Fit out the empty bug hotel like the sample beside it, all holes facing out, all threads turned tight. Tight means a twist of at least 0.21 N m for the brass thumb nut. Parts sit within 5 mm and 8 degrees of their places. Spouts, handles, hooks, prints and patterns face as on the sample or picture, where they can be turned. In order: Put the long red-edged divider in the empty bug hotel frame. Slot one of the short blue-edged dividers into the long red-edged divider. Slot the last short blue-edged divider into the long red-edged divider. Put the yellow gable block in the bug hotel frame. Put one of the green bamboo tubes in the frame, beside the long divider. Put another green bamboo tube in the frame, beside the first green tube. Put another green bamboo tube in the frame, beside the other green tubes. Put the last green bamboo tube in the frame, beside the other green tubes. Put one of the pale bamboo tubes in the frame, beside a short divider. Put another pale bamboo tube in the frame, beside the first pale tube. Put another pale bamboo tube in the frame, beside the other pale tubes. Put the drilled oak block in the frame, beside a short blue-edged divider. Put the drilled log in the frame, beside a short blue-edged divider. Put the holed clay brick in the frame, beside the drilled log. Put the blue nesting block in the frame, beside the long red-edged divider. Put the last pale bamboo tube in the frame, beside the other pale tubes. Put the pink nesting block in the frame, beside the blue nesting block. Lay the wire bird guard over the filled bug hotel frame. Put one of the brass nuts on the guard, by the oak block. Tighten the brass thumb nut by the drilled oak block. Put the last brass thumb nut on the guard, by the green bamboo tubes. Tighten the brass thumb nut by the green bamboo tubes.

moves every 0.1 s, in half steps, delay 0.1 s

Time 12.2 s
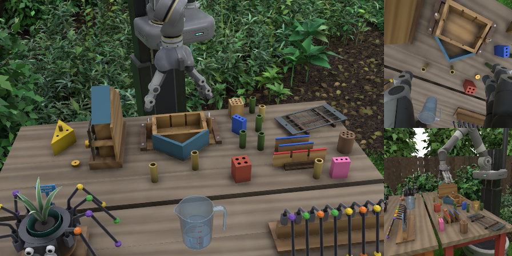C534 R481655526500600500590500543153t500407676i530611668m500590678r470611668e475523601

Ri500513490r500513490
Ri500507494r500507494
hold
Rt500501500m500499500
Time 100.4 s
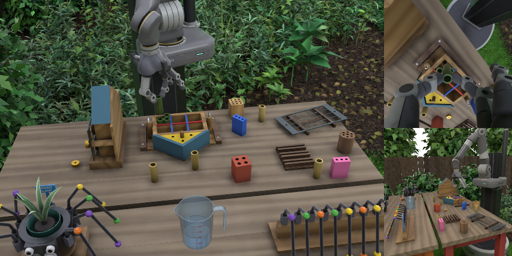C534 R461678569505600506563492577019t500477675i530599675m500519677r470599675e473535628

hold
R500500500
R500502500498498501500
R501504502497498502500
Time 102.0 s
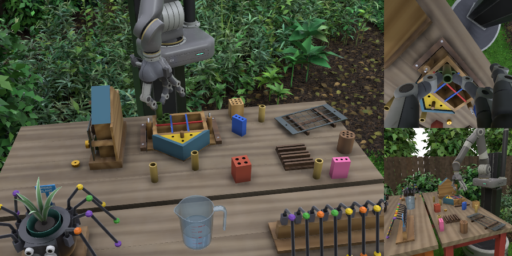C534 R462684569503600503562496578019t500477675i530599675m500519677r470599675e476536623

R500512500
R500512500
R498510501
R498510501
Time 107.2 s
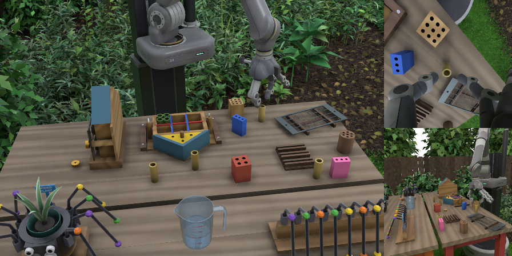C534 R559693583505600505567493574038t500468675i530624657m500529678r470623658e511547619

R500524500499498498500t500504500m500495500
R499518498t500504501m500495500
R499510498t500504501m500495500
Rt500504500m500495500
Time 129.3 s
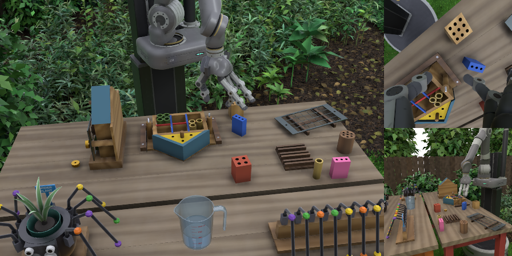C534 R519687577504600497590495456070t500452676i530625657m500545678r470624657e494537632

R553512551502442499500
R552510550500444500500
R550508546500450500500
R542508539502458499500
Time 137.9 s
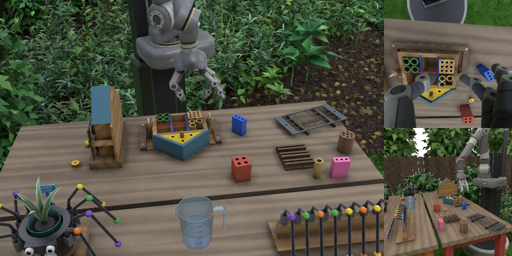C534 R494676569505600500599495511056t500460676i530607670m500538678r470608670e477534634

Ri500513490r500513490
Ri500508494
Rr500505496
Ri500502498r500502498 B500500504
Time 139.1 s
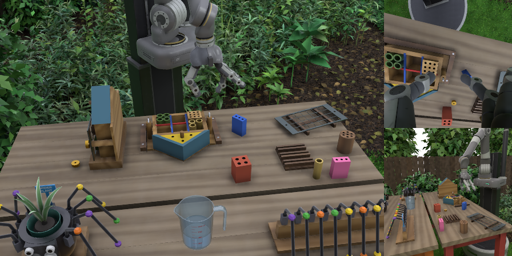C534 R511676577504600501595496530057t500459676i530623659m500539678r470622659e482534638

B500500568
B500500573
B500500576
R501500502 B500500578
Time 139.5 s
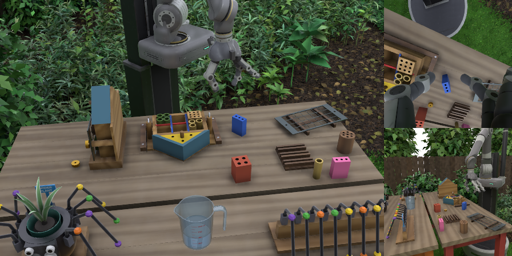C534 R528676589504600502587496550057t500459676i530623658m500539678r470622659e487534643

B500500579
R500500500 B500500580
B500500579
B500500578
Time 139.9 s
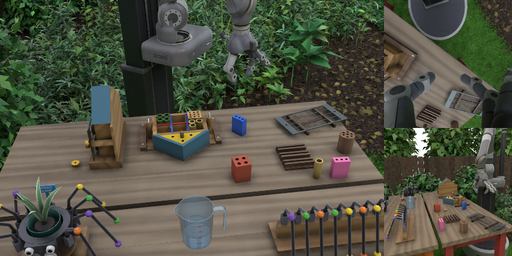C534 R543676608503600503572496570057t500459676i530623658m500539678r470622659e490534649

B500500576
B500500574
B500500569
B500500564
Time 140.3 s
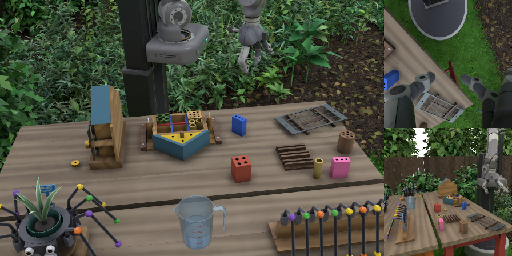C534 R553676628502600504553496584057t500459676i530623658m500539678r470622659e492534656

B500500559
B500500553
B500500546
B500500538
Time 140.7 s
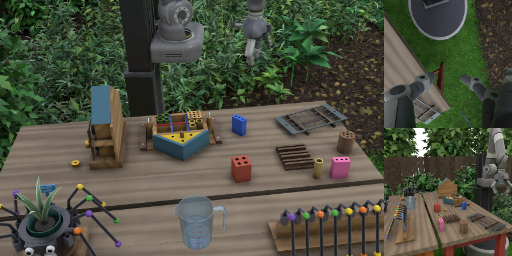C534 R558676645502600504538496593057t500459676i530623658m500539678r470622659e493534661

R501500497 B500500530
B500500522
B500500514
R499500498 B501500506
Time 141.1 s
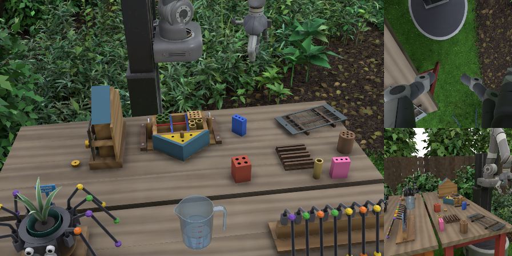C534 R559676653501600504530496595057t500459676i530623658m500539678r470622659e493534664

B507500501
B520500500
B534500499
B546500499
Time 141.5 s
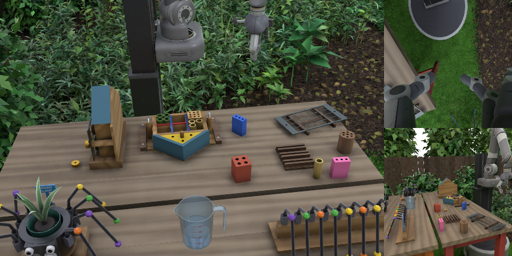C534 R564676654502600504529495596057t500459676i530623658m500539678r470622659e501534664

B554500499
B557500499
B554500499
B549500500
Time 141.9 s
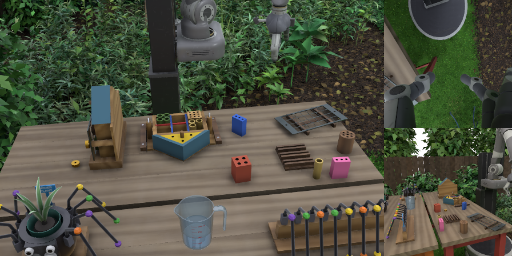C534 R589676654501600504529496596057t500459676i530623658m500539678r470622659e525534665

B539500500
B526500500
B511500499
B501500495
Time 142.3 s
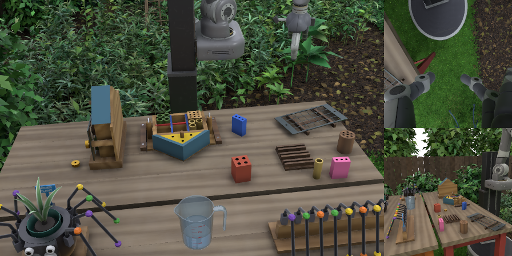C534 R604676655501600504529496596057t500459676i530623658m500539678r470622659e538534665

B499500487
B500500476
B500500465
R501500497500502500500 B500500456
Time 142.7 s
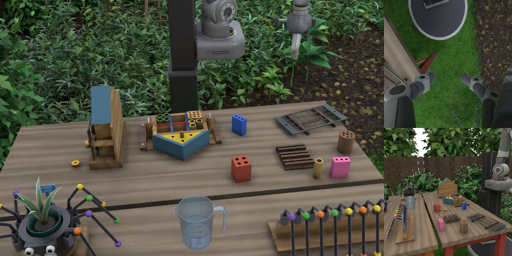C534 R603676650501600504534496594057t500459676i530623658m500539678r470622659e537534663

B500500448
B500500441
B500500435
B500500429
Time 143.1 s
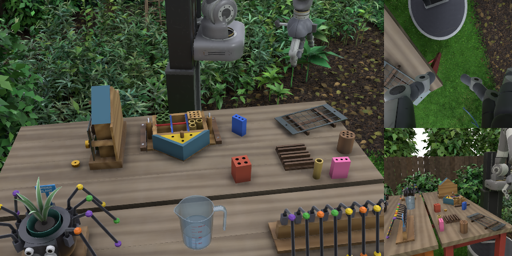C534 R599676633502600504550496586057t500459676i530623658m500539678r470622659e537534658

B500500425
B500500423
B500500423
B500500423
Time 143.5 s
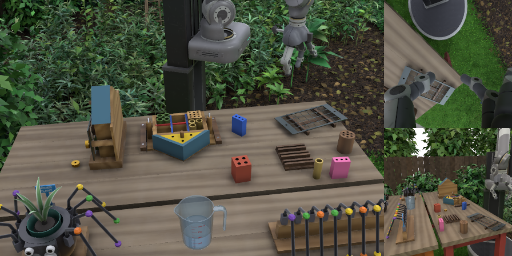C534 R590676613503600503569496572057t500459676i530623658m500539678r470622659e535534651

B500500425
B500500428
B500500432
B500500438
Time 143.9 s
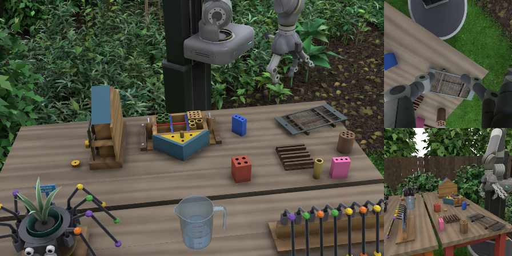C534 R576676595504600502584496554057t500459676i530623658m500539678r470622659e532534644

B500500446
B500500454
B500500463
B500500473
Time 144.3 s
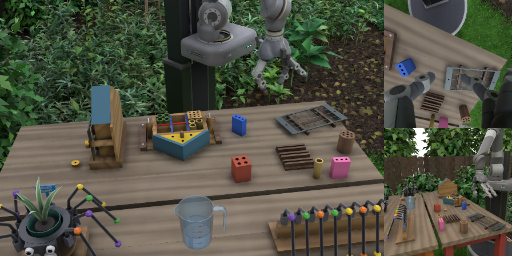C534 R565676585504600502591496540057t500459676i530623658m500539678r470622659e529534641

R501500502 B500500483
B500500492
hold
hold
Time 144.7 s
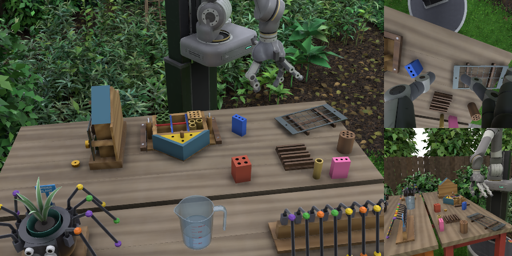C534 R561676582504600502593496536057t500459676i530623658m500539678r470622659e528534640

R503490498t500496500m500503500
R504482495500502500500t500493500m500507500
R507482493500504500500
R516488487500508500500
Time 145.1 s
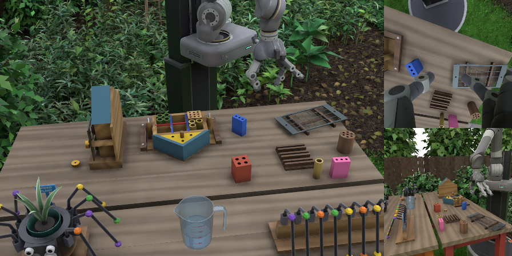C534 R562674582504600501594496535065t500455676i530623658m500543678r470622659e526534641

R532498476500514500500
R548508464500520500500
R564516451500526500500
R573522440500532500500
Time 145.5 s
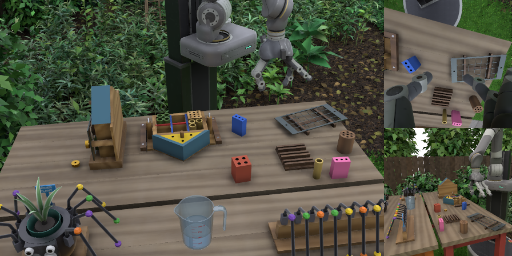C534 R570674575504600501597496523070t500453676i530623658m500545678r470622659e539536637

R576524438500536500500
R578524437499536498500
R579524438499534498500e587546469
R578524437499534498500e584552471
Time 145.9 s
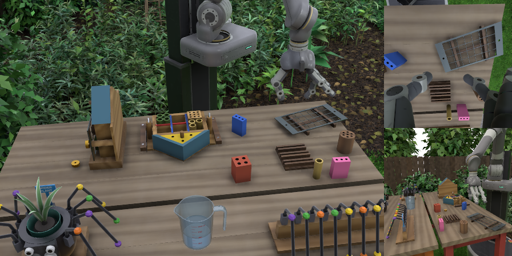C534 R588679561504600500600496496070t500453676i530623658m500545678r470622659e561546629

R580524436499534498500e577554471
R578524437499534498500
R576524438499534498500
R578524440498534497500
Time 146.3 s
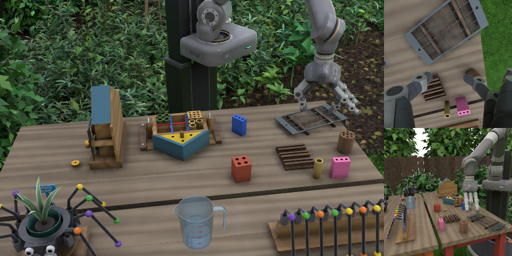C534 R605685547503600500595497470070t500453676i530623658m500546678r470622659e577560622

R573522443496532498500
R564518448497528499500
R549512461499522498500e533550481
R532508472499516498500
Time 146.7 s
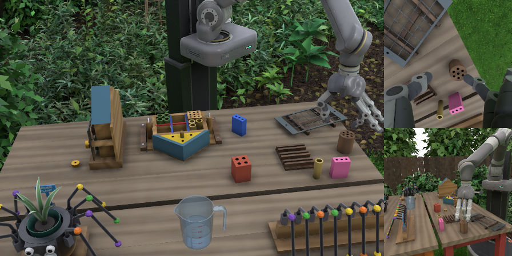C534 R621690536503600498586497449070t500453676i530623658m500546678r470622659e587573616

R516502485
R504500495
hold
R500500500499500498500
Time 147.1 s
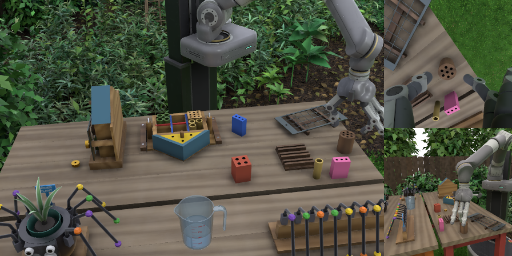C534 R624690533503600498583496444070t500453676i530623658m500546678r470622659e588575615

hold
R500502500t500504500i500501499m500496500r500502498
R499514498t500505500m500495500
R499526498t500505500m500495500
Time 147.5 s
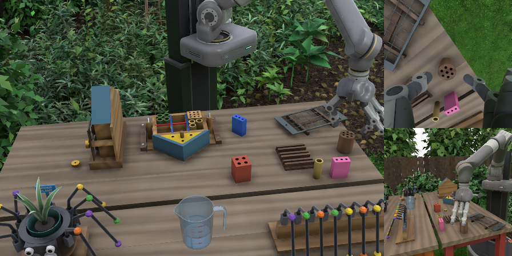C534 R624691533504600497583496444067t500454676i530623658m500544678r470622660e589576615

R500530500t500505500i500502498m500495500r500503497
R500526500499500498500t500505500m500495500
R500518500t500505500m500495500
R500514500t500505500m500495500
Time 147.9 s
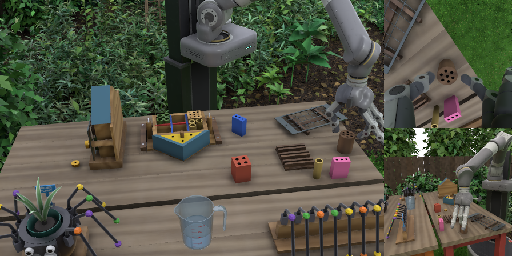C534 R624697533504600497583495444056t500459676i530622659m500538678r470621661e590578613

Rt500505500m500495500
R500502500t500505500m500495500
Rt500501500m500495500
Rt500502500i500502498m500496499
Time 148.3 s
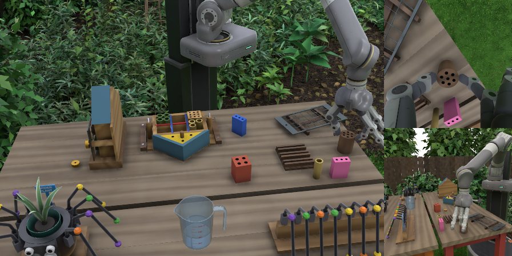C534 R624698533504600497583495444047t500464676i530622659m500533678r470621661e590578613

Rt500507498i500499501m500489497r500501499
Rt500513497i500495504m500482495r500497503
R500498500i500492506m500482494r500493505
R497488499t500514497i500491507m500481495r500492506
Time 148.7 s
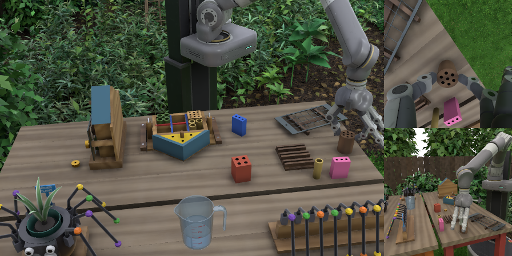C534 R624698533504600497583495444044t500464676i530617664m500532678r470616664e590578613

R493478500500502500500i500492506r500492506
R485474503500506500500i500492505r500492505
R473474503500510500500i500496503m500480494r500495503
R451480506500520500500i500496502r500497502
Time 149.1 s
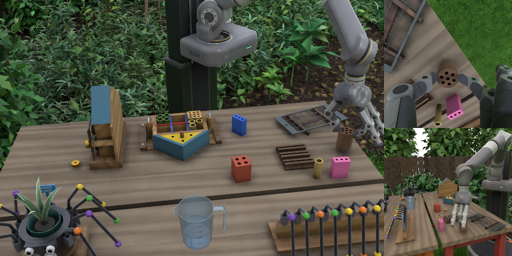C534 R621693533504600497580495441044t500465676i530608670m500532678r470606671e588574615

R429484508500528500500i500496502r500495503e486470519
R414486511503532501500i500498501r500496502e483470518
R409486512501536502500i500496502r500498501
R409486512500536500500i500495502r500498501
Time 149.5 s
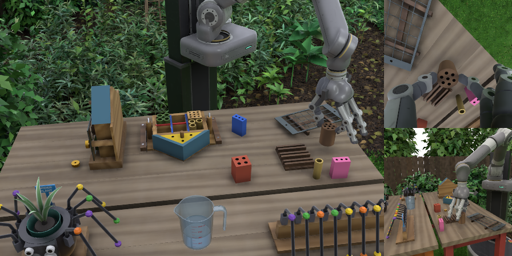C534 R603690535503600496563495423030t500470675i530604672m500523675r470603673e583567619

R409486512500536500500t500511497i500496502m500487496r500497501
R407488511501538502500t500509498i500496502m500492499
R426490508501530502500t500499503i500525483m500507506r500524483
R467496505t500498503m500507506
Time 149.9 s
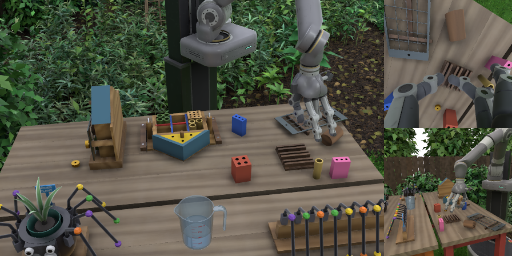C534 R584687537503600495541494409008t500480673i530605671m500511674r470606671e578561621

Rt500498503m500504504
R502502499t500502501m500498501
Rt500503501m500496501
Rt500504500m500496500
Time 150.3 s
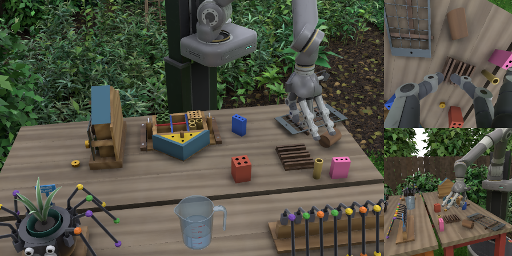C534 R583687537502600495540495409012t500479676i530623658m500515678r470625657e578561621

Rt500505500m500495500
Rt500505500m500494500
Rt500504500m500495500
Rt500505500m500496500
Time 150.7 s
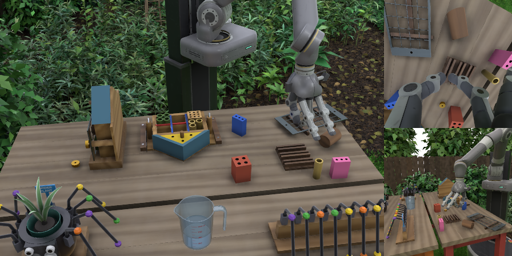C534 R583687537502600495540495409001t500484676i530624658m500509678r470625657e578561621

Rt500505500
Rt500501500m500504500
R501494502t500491500m500512500
R504486502t500482500m500520500
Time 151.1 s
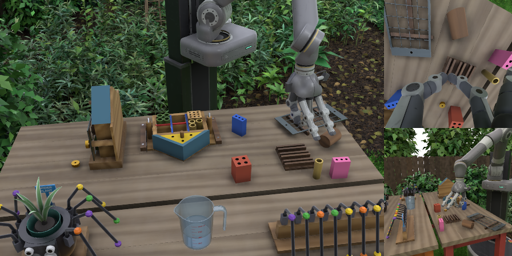C534 R583687537502600495540495409003t500485676i530624658m500512678r470625657e578561621

R509482503500498500500t500476500m500525500
R514486503500496500500t500475500m500524500
R528496506500492500500
R545508511503488501500
